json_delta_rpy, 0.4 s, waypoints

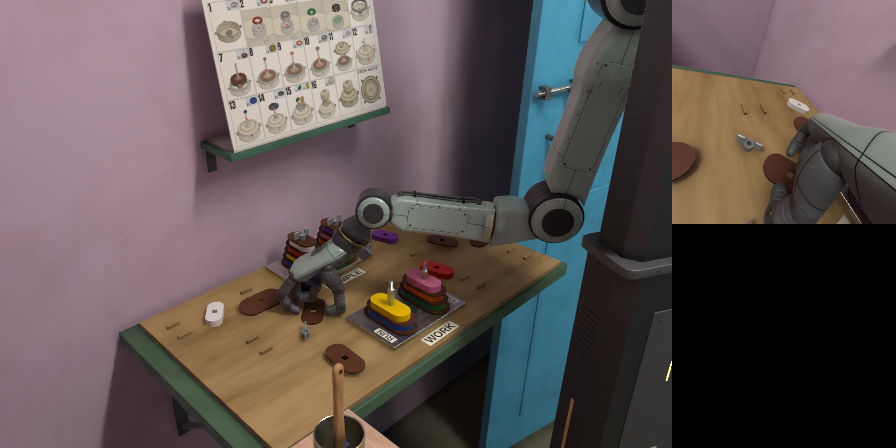R 231 512 12, -14 6 -99, 37 93 0, 30, tips 22 23 129, 22 90 131, 8 52 86, -13 48 77. Base. Camera -804 756 777, 85 -25 -46, -29 -96 -2

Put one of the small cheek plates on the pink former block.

{"arm": {"position": {"x": 10.2, "y": -4.4, "z": -4.3}, "thumb": {"thumb_x": 0.0, "thumb_y": 0.6, "thumb_z": 0.0}, "index": {"index_x": -0.2, "index_y": 0.2, "index_z": 0.0}, "middle": {"middle_x": 0.0, "middle_y": 0.3, "middle_z": 3.1}, "ring": {"ring_x": 0.0, "ring_y": -0.2, "ring_z": 2.0}}, "base": {"forward": 0.1, "left": 0.0, "turn_left": 0.0}}
